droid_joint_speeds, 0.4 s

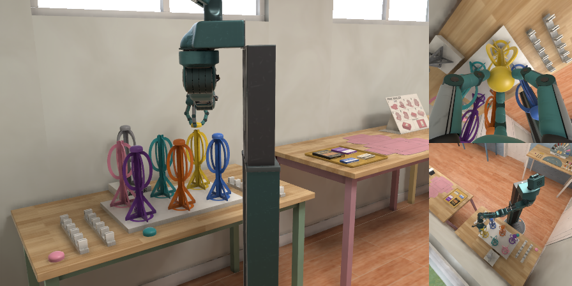R joints 91 65 50 32 -89 133, 130 -620 1075, 0 0 -100, -80 60 0, 46, tips 0 -31 152, 28 16 152, -28 16 152. Torso joints 702. Base. Camera 26 1343 1416, 1 -98 -22, -100 0 -2

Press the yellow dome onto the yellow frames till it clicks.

[0.00, -0.05, -0.08, 0.00, 0.10, -0.06, 0.78, 0.000, 0.000, 0.000, 0.000, 0.000, 0.000, 0.000, 0.000, 0.000, 0.000, 0.000, 0.000, 0.000]
